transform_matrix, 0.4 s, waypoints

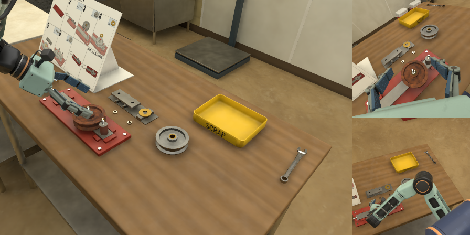R 465 265 99, 65 -37 -66, -50 -87 -1, 118. Base. Camera 129 -385 619, 58 51 -63, 69 -72 6
matrix: 0.571 -0.496 0.654 0.465 -0.335 -0.868 -0.366 0.265 0.750 -0.010 -0.662 0.099; gripper: 0.118
base: 0.000 0.000 0.000

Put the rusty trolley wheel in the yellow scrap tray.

matrix: 0.569 -0.499 0.654 0.465 -0.337 -0.867 -0.368 0.266 0.750 -0.012 -0.661 0.040
